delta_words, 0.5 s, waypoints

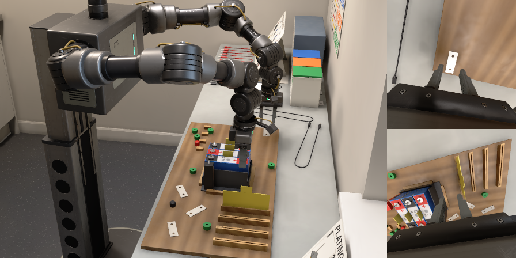R 150 824 1309, 0 100 0, -18 0 -98, 28. L 297 936 1801, 0 100 0, -99 0 15, 39. Base. Camera 1009, 0 48 88, 100 1 0

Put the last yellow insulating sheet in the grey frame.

R right 11 down 28 near 41 tipaway 0 L away 1 B500500500
